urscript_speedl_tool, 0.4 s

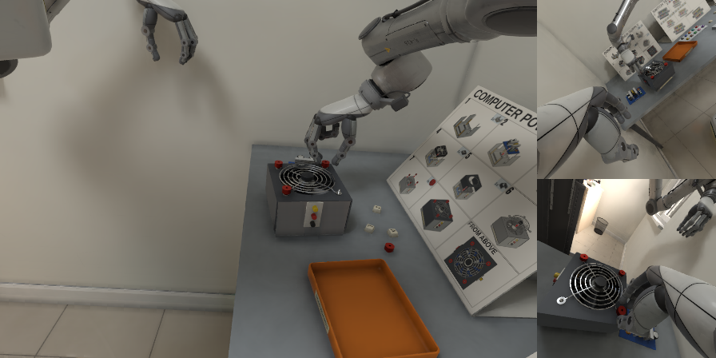R 150 325 666, -3 100 0, -97 -3 22, 20, tips 15 31 134, 26 68 135, 6 67 134, -11 46 61. L -223 168 836, 0 100 0, -100 0 10, 49, tips 13 -18 134, 25 -84 135, 6 -84 135, -11 -84 131. Base. Camera 438, 3 50 86, 100 -7 0

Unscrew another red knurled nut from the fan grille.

speedl(in_tool([0.000, 0.000, 0.001, 0.02, -0.08, 1.43]), a=5) # right
rq_move(199) # right
set_thumb([0.000, 0.000, 0.000]) # right
set_index([0.000, 0.003, 0.000]) # right
set_middle([0.000, 0.000, 0.002]) # right
set_ring([0.000, -0.003, 0.013]) # right
speedl(in_tool([0.000, 0.000, 0.000, 0.00, 0.00, 0.00]), a=5) # left
rq_move(133) # left
set_thumb([0.000, 0.000, 0.000]) # left
set_index([0.000, 0.000, 0.000]) # left
set_middle([0.000, 0.000, 0.000]) # left
set_ring([0.000, 0.000, 0.000]) # left
set_base([0.000, 0.000, 0.000])
